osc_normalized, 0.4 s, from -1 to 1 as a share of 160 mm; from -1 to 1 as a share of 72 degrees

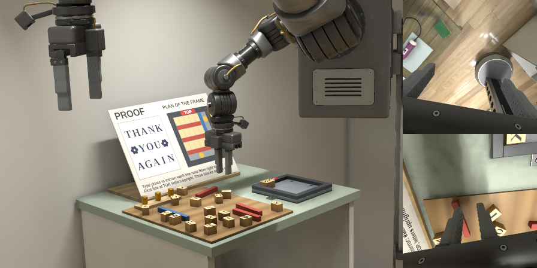R 442 -455 81, 0 0 -100, -91 42 0, 24. L 461 469 457, 0 0 -100, 0 -100 0, 110. Camera -31 1496 621, 26 -94 -21, -97 -26 -4

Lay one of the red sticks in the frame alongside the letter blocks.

[0.279, 0.135, -0.079, 0.004, -0.005, 0.033, 0.57, -0.001, 0.001, 0.000, 0.000, 0.000, 0.000, -1.00]
